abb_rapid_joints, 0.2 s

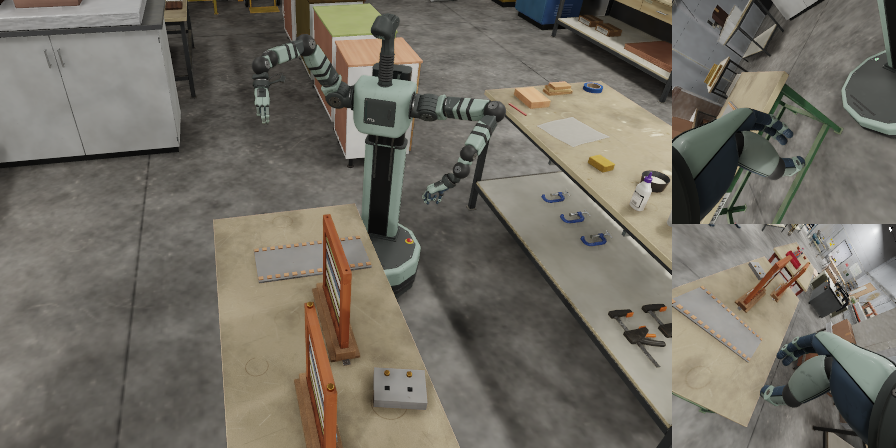R joints 164 23 -12 74 -12 -55 -33, 545 -370 477, 0 0 -100, 94 35 0, 41, tips 12 12 104, 20 66 105, 5 66 105, -8 34 55. L joints 143 72 9 114 32 -28 -131, 360 312 102, -1 1 -100, -18 98 1, 28, tips 13 -19 104, 20 -60 105, 5 -60 105, -8 -33 56. Torso joints 711. Base. Camera 2307 437 1422, -76 -22 -61, -29 96 2
T_ROB_R: MoveAbsJ [163.6,23.1,-12.4,74.4,-12.1,-55.1,-32.6], vmax, fine, tool0;
T_ROB_R: g_MoveTo 41.1;
T_ROB_R: Set_thumb [12.1,12.3,104.3];
T_ROB_R: Set_index [19.7,65.9,105.1];
T_ROB_R: Set_middle [5.4,66.1,105.2];
T_ROB_R: Set_ring [-8.2,33.6,55.4];
T_ROB_L: MoveAbsJ [143.3,72.4,9.1,114.1,31.7,-28.0,-130.7], vmax, fine, tool0;
T_ROB_L: g_MoveTo 28.1;
T_ROB_L: Set_thumb [12.7,-19.0,104.4];
T_ROB_L: Set_index [19.8,-59.8,105.2];
T_ROB_L: Set_middle [5.5,-59.5,105.1];
T_ROB_L: Set_ring [-8.1,-33.4,55.9];
Set_torso [711.1];
Set_base [0.0,0.0,0.0];

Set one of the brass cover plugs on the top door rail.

T_ROB_R: MoveAbsJ [163.5,23.2,-12.4,74.2,-12.1,-55.1,-32.6], vmax, fine, tool0;
T_ROB_R: g_MoveTo 40.9;
T_ROB_R: Set_thumb [12.3,11.9,104.2];
T_ROB_R: Set_index [19.8,65.7,105.1];
T_ROB_R: Set_middle [5.5,66.5,105.2];
T_ROB_R: Set_ring [-8.2,33.6,54.8];
T_ROB_L: MoveAbsJ [143.2,72.3,9.1,114.1,31.7,-27.9,-130.7], vmax, fine, tool0;
T_ROB_L: g_MoveTo 27.8;
T_ROB_L: Set_thumb [12.9,-19.2,104.5];
T_ROB_L: Set_index [19.9,-60.0,105.3];
T_ROB_L: Set_middle [5.5,-60.0,105.2];
T_ROB_L: Set_ring [-8.1,-33.9,55.7];
Set_base [0.1,12.4,-0.7];
